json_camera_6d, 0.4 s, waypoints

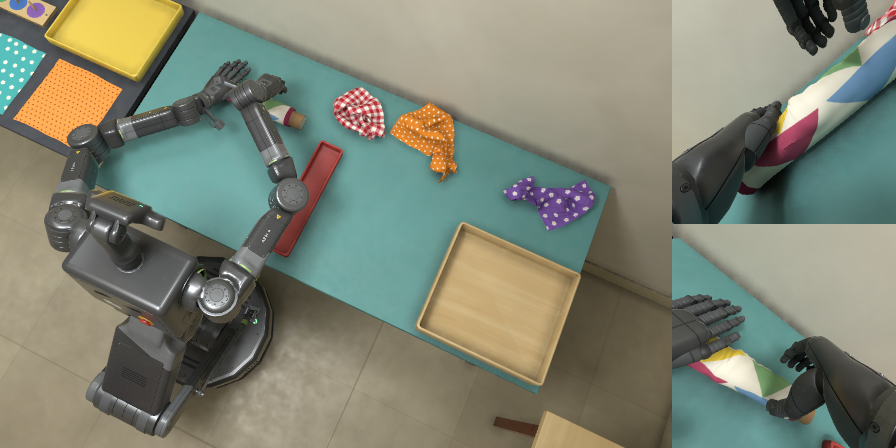R -215 -394 1705, -1 28 96, 43 -87 25, 60, tips 15 9 125, 21 84 126, 4 85 126, -13 85 122, -28 88 109. L -338 -435 1822, 25 -8 96, -53 82 21, 27, tips 50 -105 74, 26 -142 99, 4 -153 102, -17 -145 97, -40 -123 85. Base. Camera 1626, 1 -28 -96
{"right": {"position": [-0.215, -0.394, 1.705], "rotation": [-0.903, -0.414, 0.112, 0.429, -0.867, 0.253], "gripper": 0.060, "thumb": [0.015, 0.009, 0.125], "index": [0.021, 0.084, 0.126], "middle": [0.004, 0.085, 0.126], "ring": [-0.013, 0.085, 0.122], "little": [-0.028, 0.088, 0.109]}, "left": {"position": [-0.338, -0.435, 1.822], "rotation": [0.812, 0.561, -0.163, -0.527, 0.823, 0.210], "gripper": 0.027, "thumb": [0.050, -0.105, 0.074], "index": [0.026, -0.142, 0.099], "middle": [0.004, -0.153, 0.102], "ring": [-0.017, -0.145, 0.097], "little": [-0.040, -0.123, 0.085]}, "base": [0.000, 0.000, 0.000]}

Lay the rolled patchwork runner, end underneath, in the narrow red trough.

{"right": {"position": [-0.247, -0.407, 1.719], "rotation": [-0.903, -0.414, 0.111, 0.429, -0.868, 0.251], "gripper": 0.080, "thumb": [0.015, -0.001, 0.124], "index": [0.021, 0.095, 0.125], "middle": [0.004, 0.095, 0.125], "ring": [-0.013, 0.095, 0.122], "little": [-0.028, 0.096, 0.107]}, "left": {"position": [-0.337, -0.435, 1.823], "rotation": [0.811, 0.564, -0.157, -0.531, 0.821, 0.211], "gripper": 0.028, "thumb": [0.051, -0.105, 0.075], "index": [0.027, -0.144, 0.096], "middle": [0.004, -0.153, 0.102], "ring": [-0.017, -0.145, 0.097], "little": [-0.039, -0.122, 0.085]}, "base": [0.000, 0.000, 0.000]}
